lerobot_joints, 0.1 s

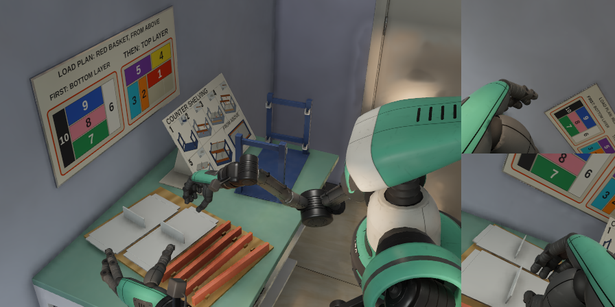R joints 35 23 -18 125 -5 -102 53, 545 -228 989, 33 1 -94, 78 -56 27, 25, tips 15 27 124, 21 67 125, 4 67 125, -12 67 122, -28 69 109. L joints 39 24 9 109 76 -64 66, 572 186 1191, 17 -98 5, -98 -17 6, 96, tips 15 12 123, 21 -106 124, 4 -106 125, -13 -107 122, -28 -104 102. Torso joints 229. Base. Camera 314 899 1886, 9 -84 -54, -99 -10 -2
{"right_j1.pos": 34.9, "right_j2.pos": 23.1, "right_j3.pos": -17.6, "right_j4.pos": 124.9, "right_j5.pos": -5.1, "right_j6.pos": -102.0, "right_j7.pos": 53.3, "right_grip.pos": 26, "right_thumb_x.pos": 15.1, "right_thumb_y.pos": 26.9, "right_thumb_z.pos": 124.2, "right_index_x.pos": 21.0, "right_index_y.pos": 66.6, "right_index_z.pos": 125.3, "right_middle_x.pos": 4.1, "right_middle_y.pos": 66.8, "right_middle_z.pos": 124.8, "right_ring_x.pos": -12.4, "right_ring_y.pos": 67.4, "right_ring_z.pos": 121.7, "right_little_x.pos": -27.6, "right_little_y.pos": 69.2, "right_little_z.pos": 109.1, "left_j1.pos": 39.1, "left_j2.pos": 24.0, "left_j3.pos": 9.2, "left_j4.pos": 108.8, "left_j5.pos": 76.0, "left_j6.pos": -63.6, "left_j7.pos": 65.6, "left_grip.pos": 100, "left_thumb_x.pos": 15.1, "left_thumb_y.pos": 12.0, "left_thumb_z.pos": 123.1, "left_index_x.pos": 21.1, "left_index_y.pos": -105.6, "left_index_z.pos": 124.2, "left_middle_x.pos": 4.0, "left_middle_y.pos": -106.2, "left_middle_z.pos": 125.3, "left_ring_x.pos": -12.6, "left_ring_y.pos": -106.9, "left_ring_z.pos": 121.5, "left_little_x.pos": -28.1, "left_little_y.pos": -104.4, "left_little_z.pos": 102.2, "t1.pos": 228.7, "forward.pos": 0.0, "left.pos": 0.0, "turn_left.pos": 0.0}

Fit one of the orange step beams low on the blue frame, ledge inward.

{"right_j1.pos": 35.2, "right_j2.pos": 23.4, "right_j3.pos": -20.1, "right_j4.pos": 120.8, "right_j5.pos": -2.6, "right_j6.pos": -102.3, "right_j7.pos": 48.7, "right_grip.pos": 25, "right_thumb_x.pos": 14.7, "right_thumb_y.pos": 27.0, "right_thumb_z.pos": 123.9, "right_index_x.pos": 21.0, "right_index_y.pos": 66.1, "right_index_z.pos": 125.4, "right_middle_x.pos": 4.1, "right_middle_y.pos": 67.0, "right_middle_z.pos": 124.9, "right_ring_x.pos": -12.5, "right_ring_y.pos": 67.6, "right_ring_z.pos": 121.8, "right_little_x.pos": -27.5, "right_little_y.pos": 69.0, "right_little_z.pos": 109.1, "left_j1.pos": 39.1, "left_j2.pos": 24.0, "left_j3.pos": 9.2, "left_j4.pos": 108.8, "left_j5.pos": 76.0, "left_j6.pos": -63.6, "left_j7.pos": 65.6, "left_grip.pos": 100, "left_thumb_x.pos": 15.1, "left_thumb_y.pos": 12.0, "left_thumb_z.pos": 123.1, "left_index_x.pos": 21.1, "left_index_y.pos": -105.6, "left_index_z.pos": 124.2, "left_middle_x.pos": 4.0, "left_middle_y.pos": -106.2, "left_middle_z.pos": 125.3, "left_ring_x.pos": -12.6, "left_ring_y.pos": -106.9, "left_ring_z.pos": 121.5, "left_little_x.pos": -28.1, "left_little_y.pos": -104.4, "left_little_z.pos": 102.2, "t1.pos": 228.7, "forward.pos": 0.1, "left.pos": 0.1, "turn_left.pos": 0.0}
